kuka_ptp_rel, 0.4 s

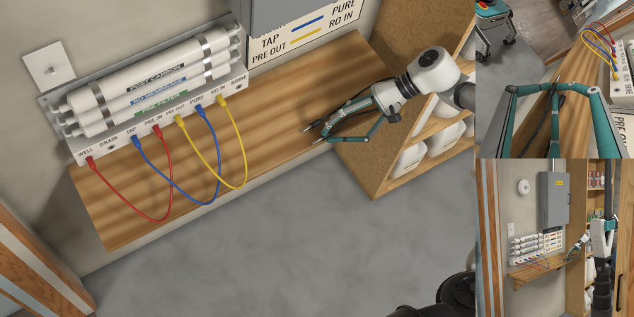R joints 57 68 -90 63 -27 65 123, 547 -361 804, 16 77 -61, 91 13 40, 12, tips 0 -14 199, 8 6 198, -11 7 199. Torso joints 354. Base. Camera 61 162 2092, 37 -21 -90, -49 -87 0

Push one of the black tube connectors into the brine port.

PTP_REL {A1 0.72, A2 0.61, A3 0.19, A4 0.76, A5 -0.54, A6 0.28, A7 0.95}
GRIP(0.0)
